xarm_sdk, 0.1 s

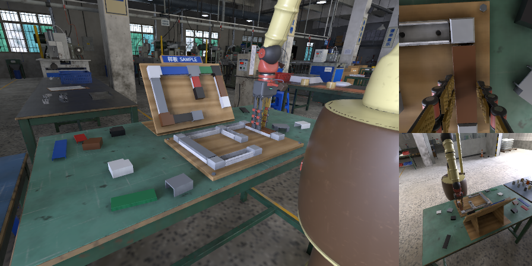R 426 -184 49, 0 0 -100, -27 -96 0, 35. Base. Camera 98 597 307, 61 -71 -36, -75 -66 2
arm.set_servo_cartesian([426.2, -184.2, 48.6, 179.9, 0.1, -15.7])
arm.set_gripper_position(226)
base.move(0.0, 0.0, 0.0)

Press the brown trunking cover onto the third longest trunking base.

arm.set_servo_cartesian([426.9, -184.1, 46.6, 180.2, 0.0, -15.7])
arm.set_gripper_position(332)
